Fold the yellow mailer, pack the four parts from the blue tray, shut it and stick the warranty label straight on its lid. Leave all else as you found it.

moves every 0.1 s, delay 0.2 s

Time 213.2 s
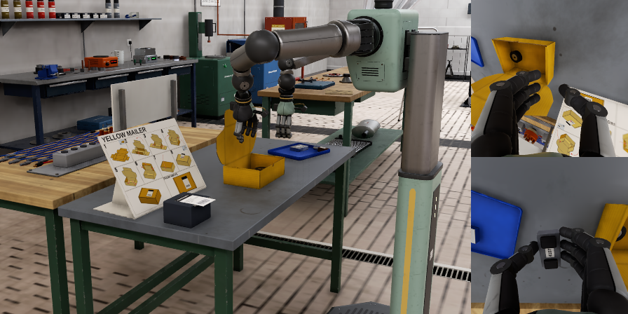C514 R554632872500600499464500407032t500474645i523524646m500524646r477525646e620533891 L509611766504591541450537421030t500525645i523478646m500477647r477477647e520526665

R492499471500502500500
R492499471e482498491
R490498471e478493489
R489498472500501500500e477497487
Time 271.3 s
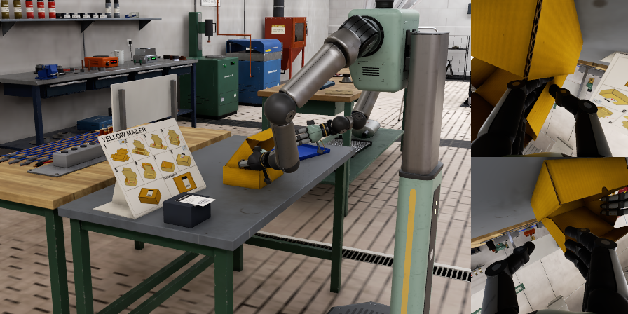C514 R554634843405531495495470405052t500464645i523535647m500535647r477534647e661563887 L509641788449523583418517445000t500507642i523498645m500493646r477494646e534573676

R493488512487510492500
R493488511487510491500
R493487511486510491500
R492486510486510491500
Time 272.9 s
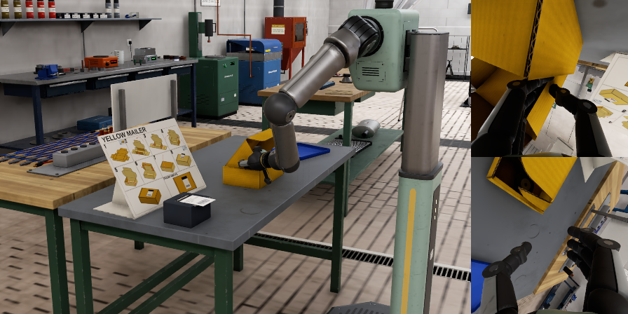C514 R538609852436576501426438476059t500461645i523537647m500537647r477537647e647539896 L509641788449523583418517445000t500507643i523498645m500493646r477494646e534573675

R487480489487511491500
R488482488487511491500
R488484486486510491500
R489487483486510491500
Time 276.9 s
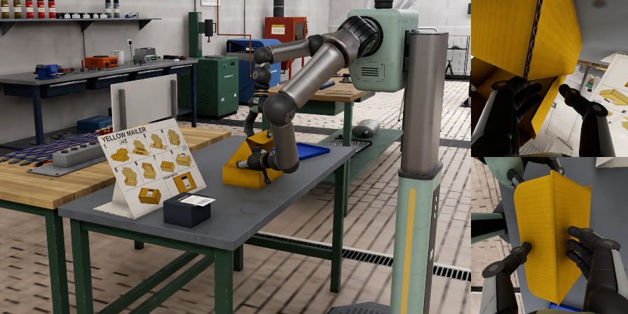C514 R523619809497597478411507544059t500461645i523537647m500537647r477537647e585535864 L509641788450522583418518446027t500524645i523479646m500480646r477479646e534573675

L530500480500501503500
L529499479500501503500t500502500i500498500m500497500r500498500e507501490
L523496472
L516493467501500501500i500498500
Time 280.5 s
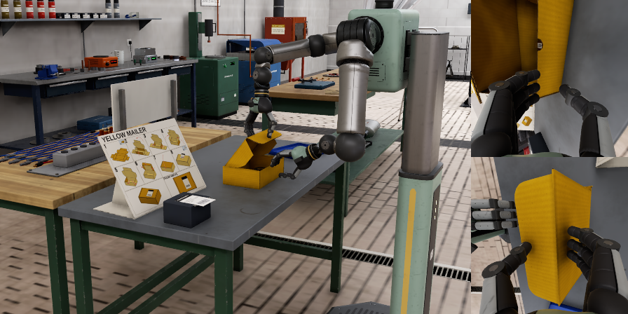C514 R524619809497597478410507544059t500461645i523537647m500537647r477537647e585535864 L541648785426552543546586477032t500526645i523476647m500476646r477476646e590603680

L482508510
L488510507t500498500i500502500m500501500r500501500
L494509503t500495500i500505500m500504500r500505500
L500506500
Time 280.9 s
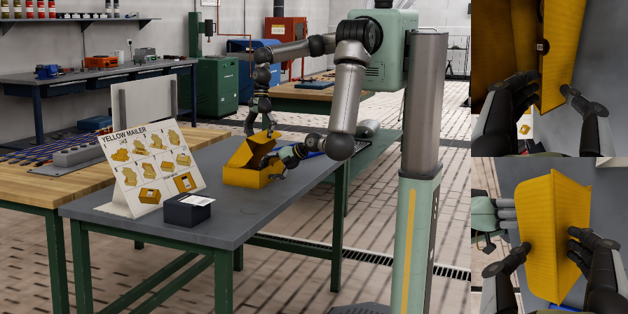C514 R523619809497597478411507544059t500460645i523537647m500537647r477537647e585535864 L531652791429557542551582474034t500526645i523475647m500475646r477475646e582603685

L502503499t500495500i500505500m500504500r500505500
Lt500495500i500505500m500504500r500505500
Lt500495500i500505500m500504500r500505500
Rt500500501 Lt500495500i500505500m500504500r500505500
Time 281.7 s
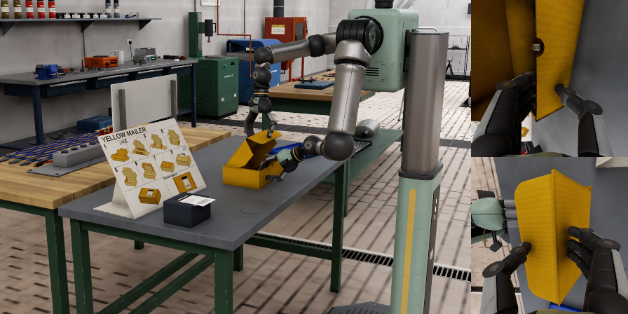C514 R523619809497597478410507544059t500460645i523537647m500537647r477537647e585535864 L531654791429557542551582474017t500518645i523484647m500484646r477486647e582603685

L501500500m500505500r500499500
Li500501500m500499500r500501500
Rt500500499 Lt500495499i500504499m500502499r500504499
R501500500501501500500 Lt500490497i500506498m500504498r500507498
R502502499504501501500 Lt500487495i500508497m500506497r500508497
R502505498508500503500 Lt500489496m500506498
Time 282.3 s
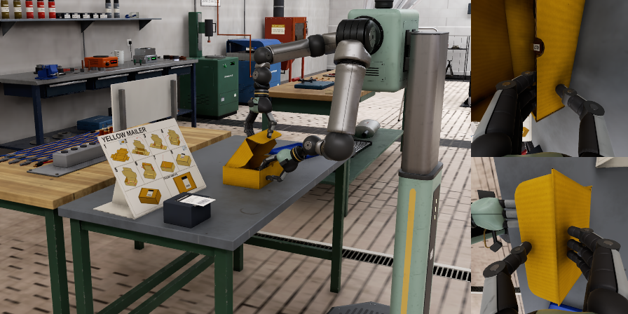C514 R523619809497597478410507544059t500461645i523537647m500537647r477537647e585535864 L531654791429557542551582474016t500519644i523484647m500486647r477488647e582603685

R502506498510500504500 Lt500489496
R502507498509500504500
R502510499506500504500
R500512500503501503500
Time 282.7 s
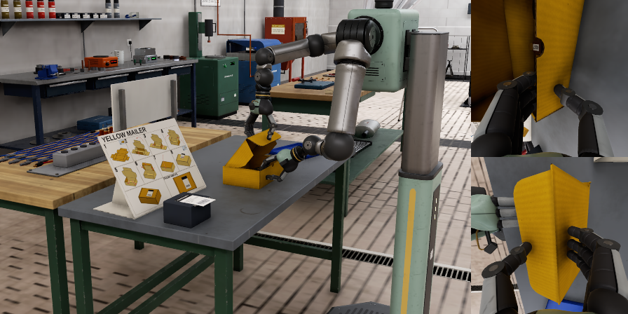C514 R524621809493599488411500545058t500461645i523537647m500537647r477537647e584535862 L531654791430557542551582474011t500516644i523487646m500488645r477490646e582603685

R497512502500501500500
R494511504498500497500
R493512504498499496500
R494513503499500497500t500501501
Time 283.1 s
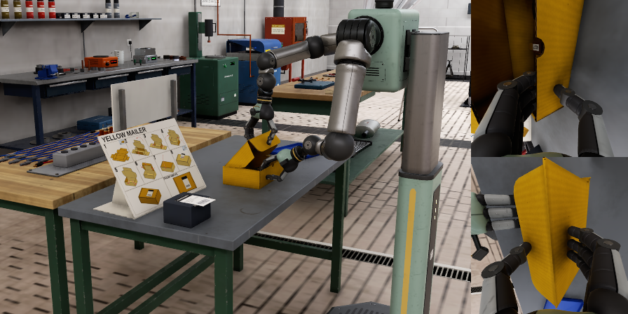C514 R523626809491599492411496546059t500460644i523537647m500537647r477537647e582537859 L531654791430557542551582473010t500516644i523487646m500488646r477490646e582603685

R498514501500500500500t500502501
R501513500501500504500t500503501r500501500
R503514500502500506500t500503500i500499500m500499500r500499500
R504514499503500507500t500507499i500497500m500497500r500497500
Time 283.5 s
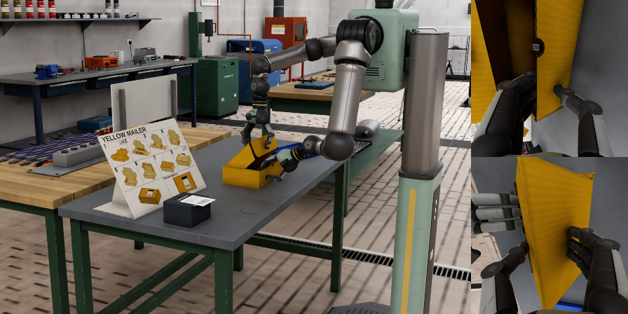C514 R521630810495599491411499545062t500457645i523537647m500537647r477537647e581539857 L531654791430557542551582474010t500516644i523487646m500488646r477490646e582603685

R505513498504500508500r500496500
R505513498504501509500
R506513498504501509500
R506513498504500509500e506507505
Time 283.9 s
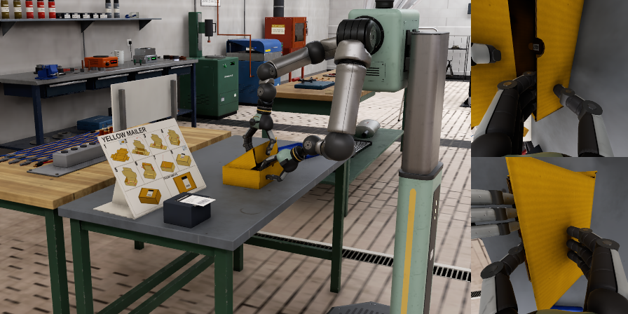C514 R522635809485599497411488545061t500457645i523536647m500536647r477538646e584542859 L531654791430557542551582474010t500515644i523487646m500488646r477490646e582603685

R506514498503500509500
R505513498503500508500 Lt500492497i500504499m500503499r500504499
R504509499501500505500 Lt500497499i500501500m500501500r500501500
Lt500501500i500499500m500499500r500499500
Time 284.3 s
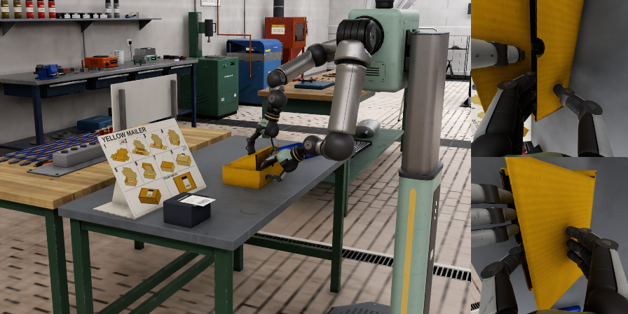C514 R524640808470595504415471543061t500458645i523535647m500536647r477538646e586545861 L531654791430557542551582474009t500515644i523487646m500488646r477490646e582603685

R501503500
Lt500501500i500499500m500499500r500499500
Lt500501500i500499500m500499500r500499500
Lt500503500i500497500m500497500r500497500
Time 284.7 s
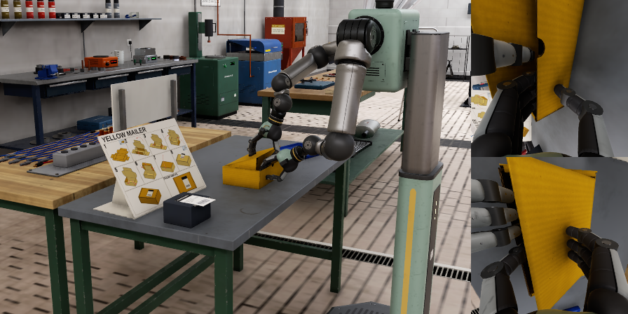C514 R524642808465593506416465542061t500458645i523535647m500537647r477539646e587547862 L531654791429557542551582474012t500517644i523486646m500487646r477489646e582603685

Lt500503500m500497500
Lt500503500r500497500
Lt500501500r500499500
Lt500499500
hold
L501499499
L505495497t500499500
L511491494
L518486491
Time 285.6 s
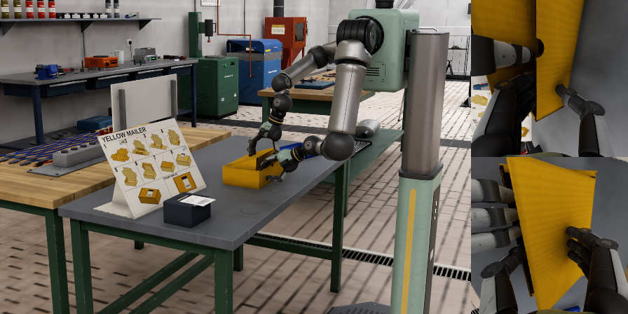C514 R524642808465593506416465542061t500458645i523535647m500537647r477539646e587547862 L531653791429557542550582474018t500519644i523482646m500484646r477486646e582603685

L523481488i500501499m500501499r500501499
L527479486e511498489
R500501501499501499500 L525482486e510499491
L514489492t500501500i500499500m500498500r500496500
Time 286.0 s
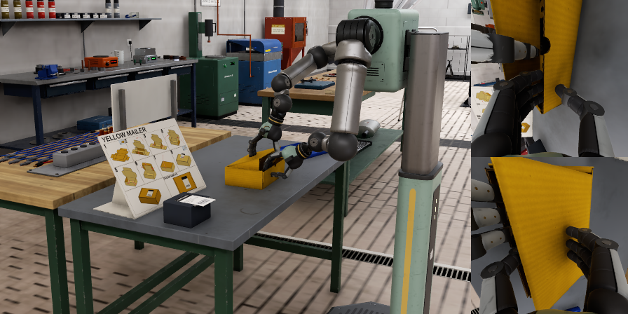C514 R524642808465593506416466542060t500458645i523535647m500535647r477538646e587547862 L538648787430557542551582474017t500518644i523482646m500483646r477485646e587603680

L504496498t500502501m500498501
Li500498501m500497501r500496501
Lt500502501
hold
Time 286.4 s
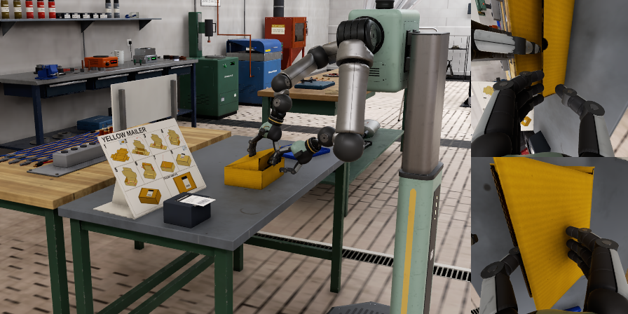C514 R524642808465594506416466543060t500458645i523535647m500536647r477539646e587547861 L543644783429557542551582474019t500519644i523482646m500483646r477483646e588603679

hold
R502501498498499496500 L511497496502498504500t500503500i500498500m500498500r500497500e517500498
R504500496498499493500 L519496492504497508500e531499496
R506500495497499492500 L515497493503498506500r500498500e523499497
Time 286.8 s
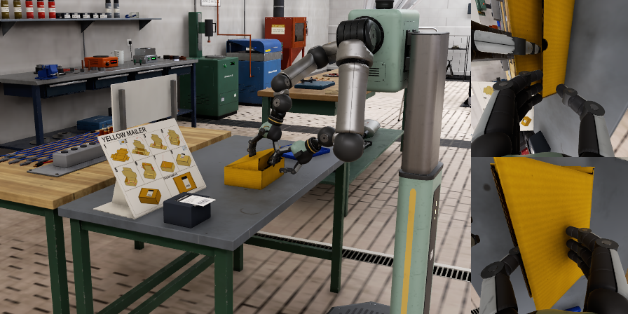C514 R524642808467594506415468542060t500458645i523535647m500536647r477539646e587547861 L545643783428555542549584475023t500521645i523481647m500481646r477481647e591603679

R507501493497498491500 L505498497501499503500
R506502494497498490500t500504500i500499500m500497500r500494500
R505503496496499489500t500501500i500502500m500499500r500497500 L500500500
R505504496495500488500t500499500i500504500m500501500r500499500
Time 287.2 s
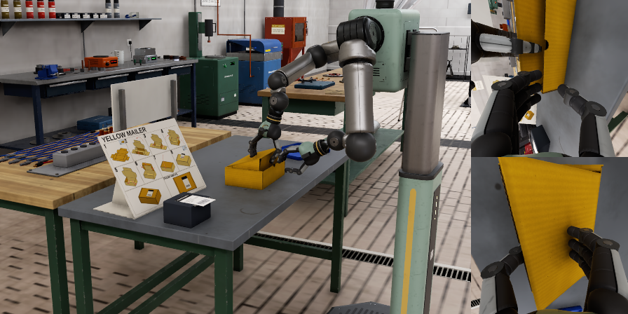C514 R526642806475597504412476541063t500458645i523537647m500539647r477542647e585546859 L548642781424549542545587479026t500523645i523479647m500479646r477479647e597602678

R505505496496500488500t500499500i500504500m500502500r500499500
R504506497496500489500i500504500m500501500r500498500
R503506497497500490500t500502500i500504500
R503506498497499492500t500504500i500498500m500498500r500497500
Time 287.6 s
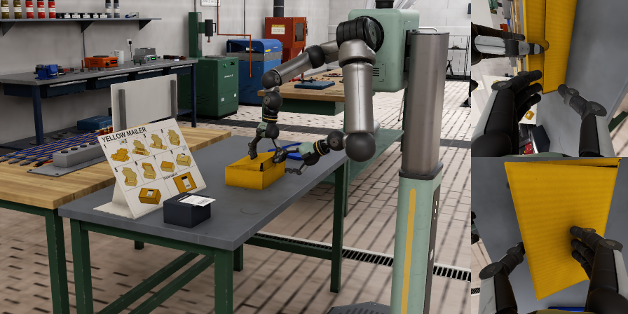C514 R528643805490599500410491542073t500453645i523542647m500544646r477547646e582546855 L548643781424549541545587479026t500523645i523479647m500479646r477479647e597602678

R503505498498499493500t500509500i500494500m500494500r500494501
R503506498498500493500t500513499i500492499m500492500r500492500
R503505498498500494500t500499500i500503500m500501500r500497500
R503503499t500495500m500503500r500497500
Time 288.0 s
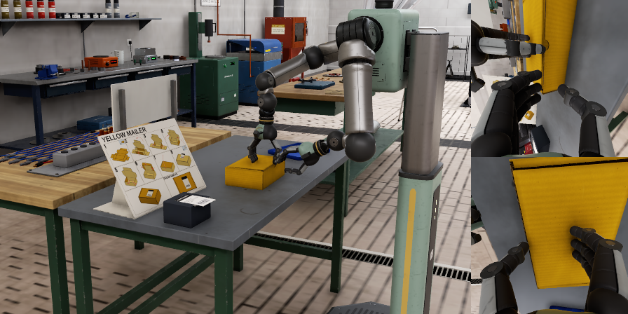C514 R528644805498600498409499542066t500458645i523540647m500542646r477546646e581547852 L548643781424549541545587479026t500523645i523479647m500479646r477479647e598602678

R503503499m500505500
Rm500505500r500496501
hold
Ri500502500m500504500r500495501
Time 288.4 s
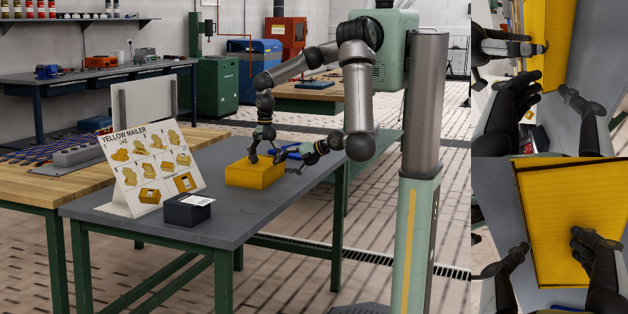C514 R528645805501600498409502542069t500456645i523542647m500542646r477546646e580547849 L548643781424549542545587479026t500523645i523479647m500479646r477479647e598602678

Ri500502500
R503501499i500502500m500503501r500494502 L499499497t500501500i500498500m500498500r500499500
R504492499i500502500 L490496482e502492480
R505482498i500501500m500500501r500493501 L481493464i500499500e494483463
R505474497i500499500m500498500r500499500e499485507 L478492456r500499500
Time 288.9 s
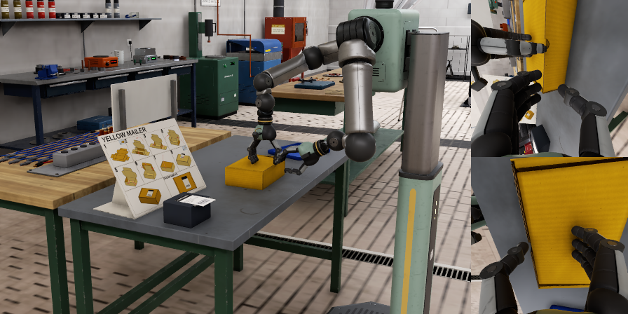C514 R529644805502600498409503542073t500455645i523544647m500546647r477543647e580547850 L546642778424549541545587479028t500523645i523478647m500478646r477478647e598601674

R505474498500499500500t500502500i500498500m500499500r500499499e498480507 L476491453
R503483503500492500500t500505500i500495500m500496499r500496499e498483505 L476491455
R501492509500485499500i500495500m500493499r500495499 L476492456499501500500
R500497512500482499500t500505500i500495500m500490500r500495500 L475492456
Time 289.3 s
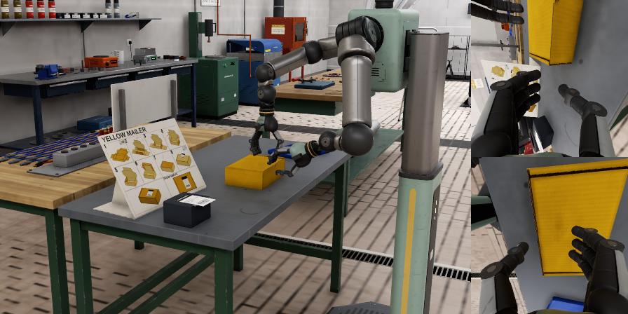C514 R530635804502600497408503540071t500456645i523543647m500545647r477540647e579541852 L537639761424549542545587479029t500524645i523478647m500477646r477478647e591593660

R499497512499481500500t500505500i500495500m500495500e498486503 L475491456
R500496510499481501500i500495500m500495500e497480503 L477491456
R501495511500481501500t500504500i500498500m500499500r500498500 L477491455500500501500
R501496511500481500500t500501500i500499500m500499500r500499500 L476490455
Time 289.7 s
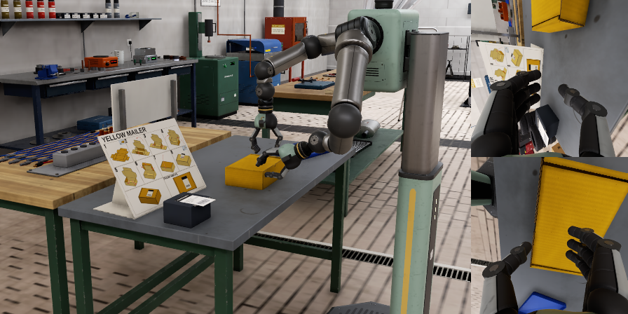C514 R530634809503600497401503514058t500461645i523537647m500537647r477535647e579536854 L526636741424550542545587478029t500524645i523478647m500477646r477478647e578576643

R500497512500482500500t500502500i500499500m500499500r500499500 L476491456
R500497512500481500500t500501500r500501500 L476491456
R501497511500481500500 L476491457499501500500
R500496511500482501500i500499500m500499500 L477491457
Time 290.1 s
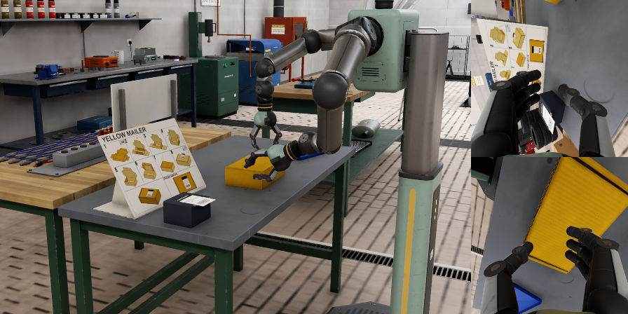C514 R529632814504600499402503482054t500464645i523535647m500535646r477534647e579530856 L514632719424550542544587478029t500524645i523478647m500477646r477478647e563548632

R500496511500481501500 L476491456
R501496511500481500500 L477491456
R501496511500481500500 L476490456500500501500
R500497511500482500500e498490499 L476491456
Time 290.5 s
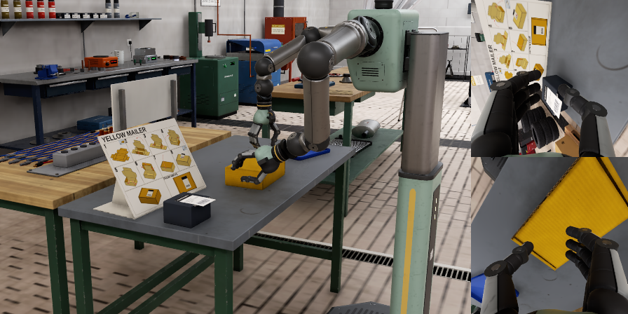C514 R529631818503600500411503455053t500464645i523535647m500535647r477535647e580527858 L503629700424550542544587476029t500524645i523478647m500477646r477478647e553528633

R500497511500482500500 L477492457
R500496512500481501500 L480497461499500500500
R501497511500481501500 L485506470
R501496511500482500500e501497502 L492519483
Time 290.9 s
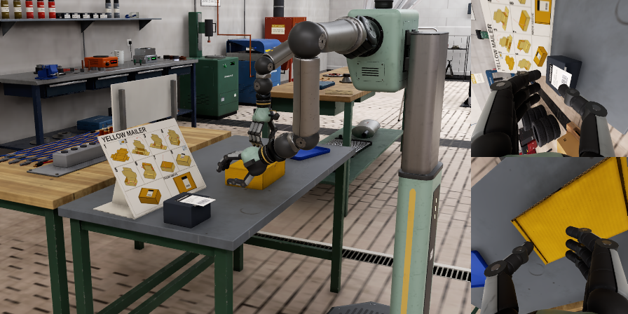C514 R528629823503600500427502431053t500464645i523535647m500535647r477535647e580522859 L492627681424550542544587476029t500524645i523478647m500477646r477477647e549518635

R500496511500482500500 L497528492
R500496511500482501500 L501520498
R500496511500481501500 L502507500
R501497511500481500500
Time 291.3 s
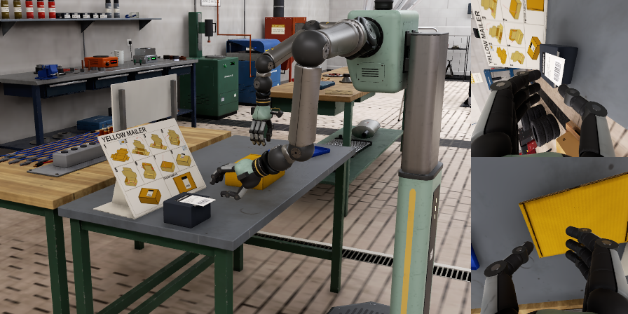C514 R528628828502600501449502414053t500464645i523535647m500535647r477535647e582520861 L490636676424550542544587476029t500524645i523478647m500477646r477477647e552527633

R501497511500482500500
R500497511500482500500
R500496511500481500500
R500496511500482501500
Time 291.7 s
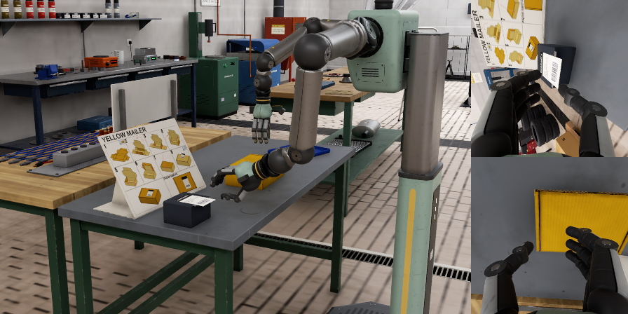C514 R527627832502600502472502404053t500464645i523535647m500535647r477535647e582518862 L490637676424550542544587476029t500524645i523478647m500477646r477477647e552527633

R501496510500482501500
R501496511500481500500
R500497512500481500500e499491498
R500497511500482500500
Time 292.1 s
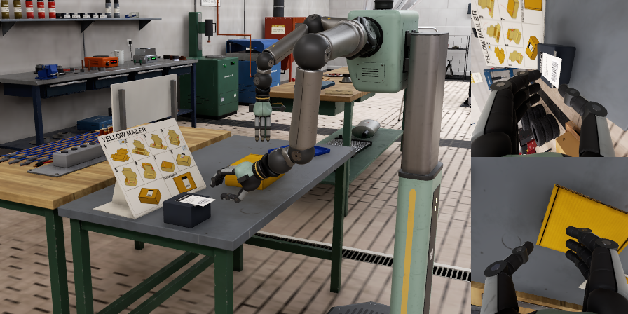C514 R527625837501600502504502400053t500464645i523535647m500535647r477535647e584514863 L490637676424550542544587476029t500524645i523478647m500477646r477477647e552527633

R500496510500482500500
R500496511500481501500e502499502
R500496512499481501500e505504507
R501497512499482500500e504505506
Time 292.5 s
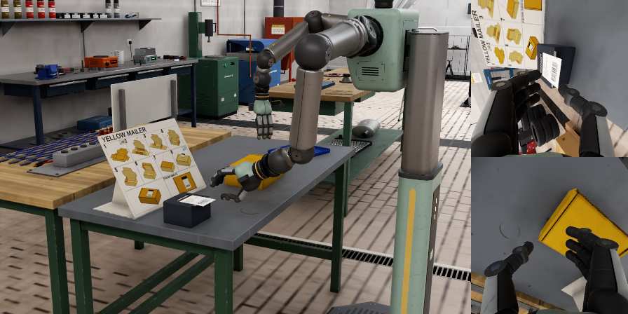C514 R526624841500600502528502404053t500464645i523535647m500535647r477535647e584511863 L490637676424550542544587476029t500524645i523478647m500477646r477477647e553527633

R501497511500482500500e501500501 L501498501
R501497511500481500500e502498502
R500496510500481500500e503502504
R500496511500482500500e503502504
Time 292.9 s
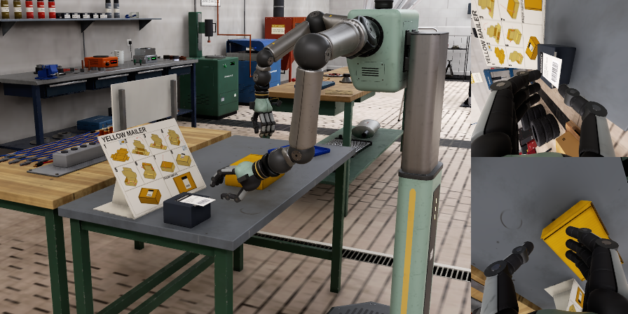C514 R526623846499600502554502416053t500464645i523535647m500535647r477535647e586511866 L490637676424550542544587476029t500524645i523478647m500477646r477477647e553527633

R501497511500481500500e501499501
R500496512500481501500e503502504
R500496512500481501500e503502504
R500497512500481500500
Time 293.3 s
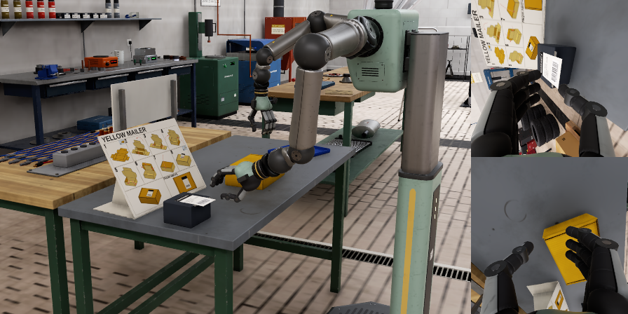C514 R525622851499600501578502437053t500464645i523535647m500535647r477535647e588511868 L490637676424550542544587476029t500524645i523478647m500477646r477477647e553527633

R500496510500483500500
R501497506500490500500
hold
hold
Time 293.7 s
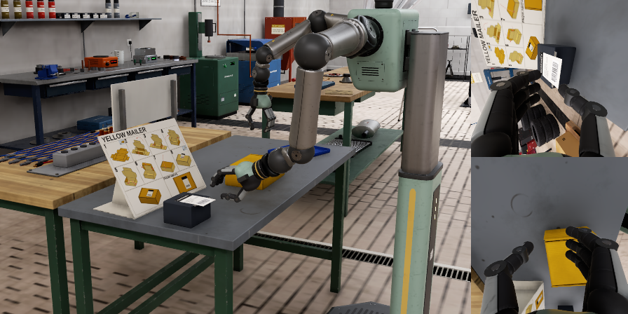C514 R525621855499600501590502457053t500464645i523535647m500535647r477535647e589510869 L490637676424550542544587476029t500524645i523478647m500477646r477477647e553527633

hold
hold
hold
R502499501 L501498501
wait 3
L495511504501500504500i500501500m500501500r500501500
L488522508503499506500t500499500r500502500
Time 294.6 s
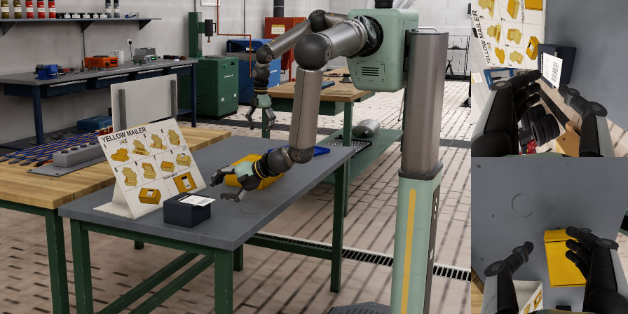C514 R525620856499600501590502457053t500464645i523535647m500535647r477535647e589510869 L490636676424550542544587476029t500524645i523478647m500477646r477477647e553527633

R501499500500499500500 L486525510504498506500t500497500i500502500
L486521509503498506500t500493498i500503499m500503499r500503499
L485516509502499505500t500497500i500503500m500502500r500503500
L486508509502500504500t500496500i500505500m500504500r500505500
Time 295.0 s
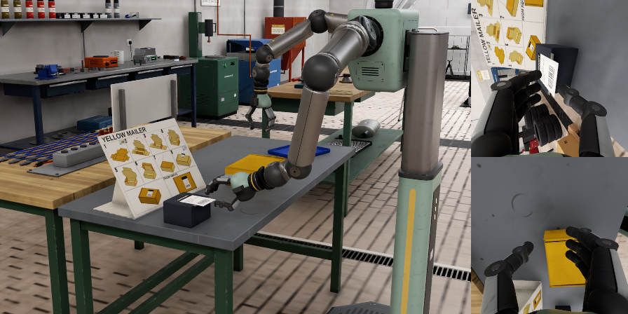C514 R525620855499600501591502458053t500464645i523535647m500535647r477535647e589510869 L483646680419541543536591481025t500521645i523479647m500479646r477479647e560546633

L492502506t500497501
Lt500496500i500505500m500504500r500505500
L501499500t500496500i500505500m500504500r500505500
Lt500495500i500505500m500504500r500505500
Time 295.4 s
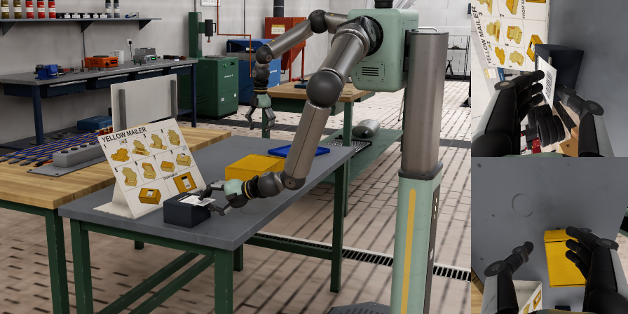C514 R525620856499600501591501458053t500464645i523535647m500535647r477535647e589510869 L479649683418537543533593483018t500517645i523484647m500482646r477484647e562552634

Li500505500m500504500r500505500
Lt500496500i500505500m500504500r500505500
Lt500495500i500505500m500504500r500505500
Lt500495500i500505500m500504500r500505500
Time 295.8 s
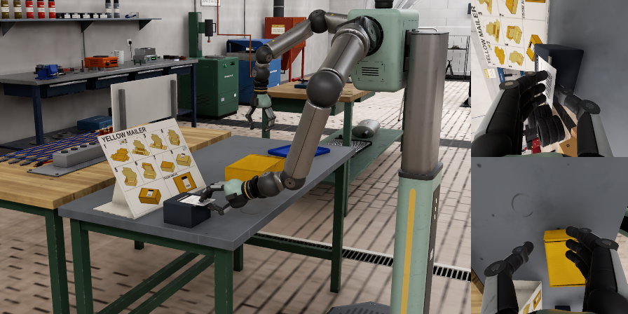C514 R525620856499600501591501458053t500464645i523535647m500535647r477535647e589510869 L479649683418537543533593483009t500513645i523489647m500486646r477489647e562552634

Lt500495500i500505500m500504500r500505500
L502498500t500495500i500501500m500504500r500501500
L503493500t500499499m500504500
L503488500t500500499m500504500
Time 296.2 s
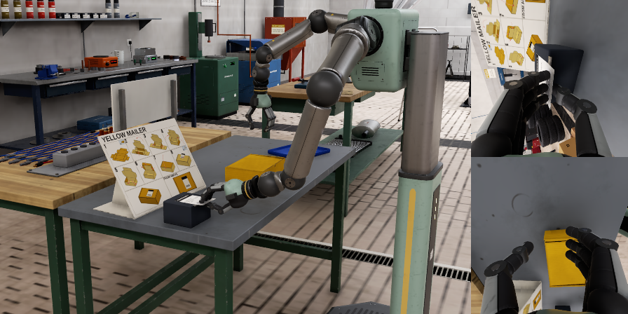C514 R525620856499600501591501458053t500464645i523535647m500535647r477535647e589510869 L479649683418537543533593483001t500510646i523492648m500491646r477493648e562552634

L505481499t500494497i500505498m500501499r500505498
L507475498t500489495i500507497m500503498r500507497
L507472498t500486494i500508497m500504498r500508497
R502499500 L506469499t500489495m500507497
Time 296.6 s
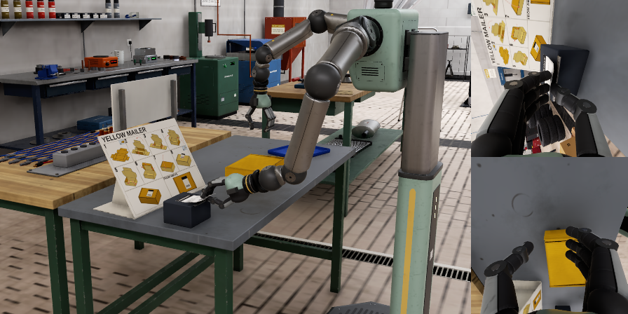C514 R525620856499600501591501458053t500464645i523535647m500535647r477535647e589510869 L480643682418537543533593482000t500508645i523495646m500493646r477495646e560547633

L505463499t500491496
L505459502m500510496
L507462512
L511470524
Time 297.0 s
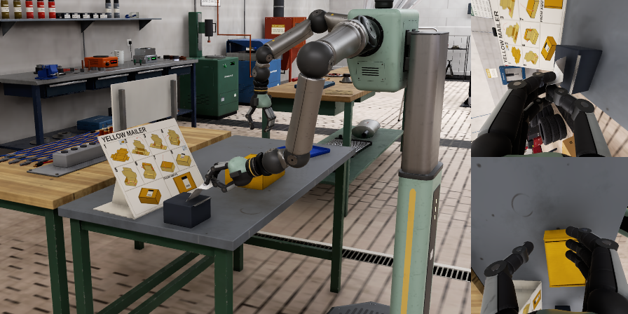C514 R525620855499600501591501458053t500464645i523535647m500535647r477535647e589510869 L482629681418538543533593482000t500505644i523501644m500491647r477501644e555532632

L516482537500500501500
L518491545i500501500r500501500
L516497541501499501500
L513498533
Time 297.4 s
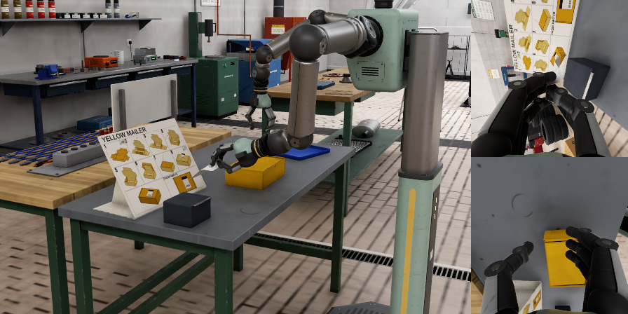C514 R525620856499600501591501458053t500464645i523535647m500535647r477535647e589510869 L488618696418537543533593482000t500505644i523501644m500491647r477502644e550523634

L512499529m500511496
L512500529
L511499529
L511499528500500501500
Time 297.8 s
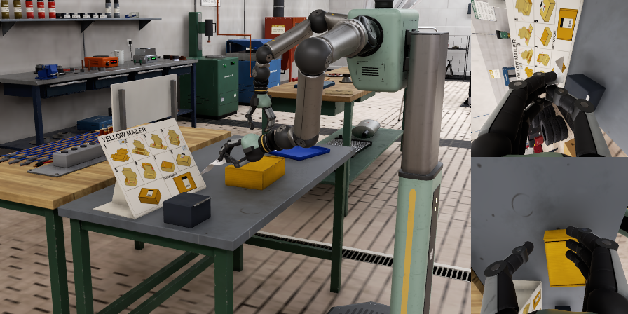C514 R525620855499600501591501458053t500464645i523535647m500535647r477535647e589510869 L492617708417537542533593483000t500505644i523502644m500491647r477502644e553530633

L512499528
L512499528t500492497
L511499528
L512500529
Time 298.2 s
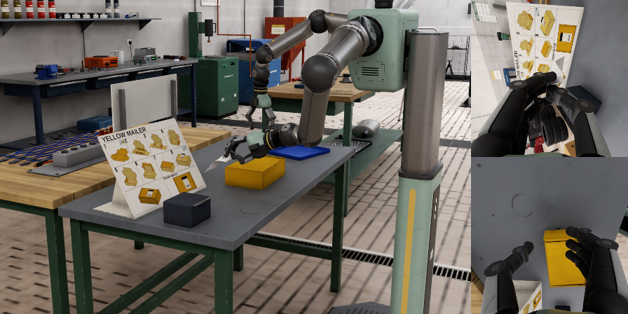C514 R525620856499600501591501458053t500464645i523535647m500535647r477535647e589510869 L497617722417536542532593483000t500505644i523502644m500491647r477502644e559544633

L512499529500499500500i500501500m500512495r500501500e510534509
L512499528e509533511
L512499529
L511500528
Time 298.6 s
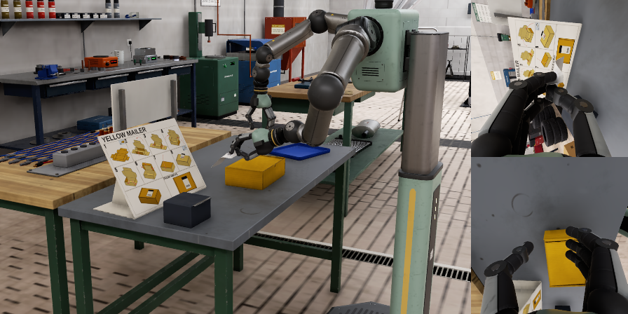C514 R525620856499600501591501458053t500464645i523535647m500535647r477535647e589510869 L502617734416536541532593484000t500504644i523502644m500491647r477502644e564559636

L511500528
L512499528
L512499528
L511499529501499501500
